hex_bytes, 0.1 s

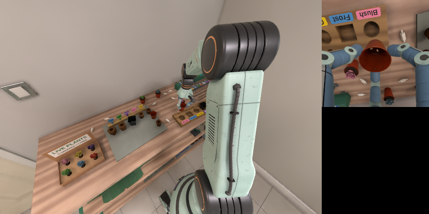R 148 523 520, 0 100 -1, -99 0 16, 45, tips 0 -31 146, 26 15 146, -27 15 146. Base. Head -33 46. Camera 1534, 0 72 69, 100 0 0

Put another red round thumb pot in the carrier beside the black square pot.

75070D8168007F489BC8E800800800800800800800800800800800800800800
